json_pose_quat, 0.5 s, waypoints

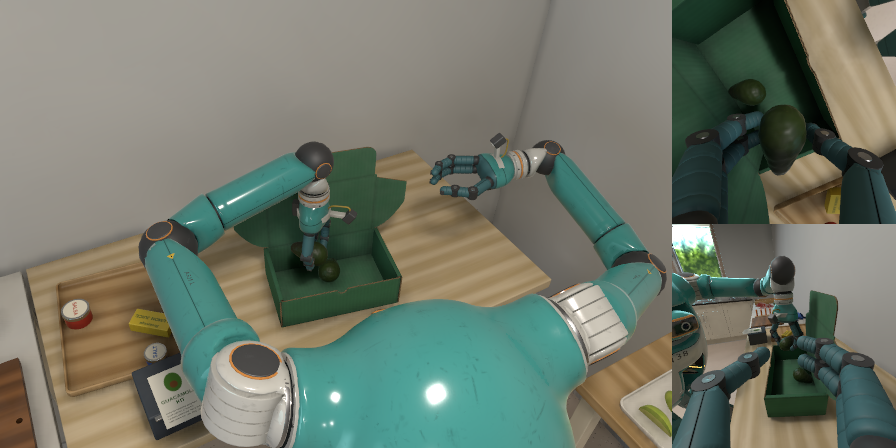R 471 -229 272, 0 100 -8, 100 0 -1, 30, tips 0 -24 145, 12 22 146, -12 23 147. L 473 37 137, 0 0 -100, -86 51 0, 42, tips 0 30 145, 12 -30 147, -12 -29 147. Base. Camera -389 269 1028, 71 -23 -67, -28 -96 3
{"right": {"position": [0.471, -0.229, 0.272], "rotation": [0.481, -0.523, -0.518, -0.476], "gripper": 0.030, "thumb": [0.000, -0.024, 0.145], "index": [0.012, 0.022, 0.146], "middle": [-0.012, 0.023, 0.147]}, "left": {"position": [0.473, 0.037, 0.137], "rotation": [0.001, 0.497, -0.868, 0.000], "gripper": 0.042, "thumb": [0.000, 0.030, 0.145], "index": [0.012, -0.030, 0.147], "middle": [-0.012, -0.029, 0.147]}, "base": [0.000, 0.000, 0.000]}

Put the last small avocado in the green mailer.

{"right": {"position": [0.471, -0.230, 0.272], "index": [0.012, 0.023, 0.146], "middle": [-0.012, 0.023, 0.146]}, "left": {"position": [0.488, -0.076, 0.118], "rotation": [0.001, 0.506, -0.863, 0.001], "gripper": 0.027, "thumb": [0.000, 0.021, 0.143], "index": [0.012, -0.023, 0.145], "middle": [-0.012, -0.022, 0.146]}}
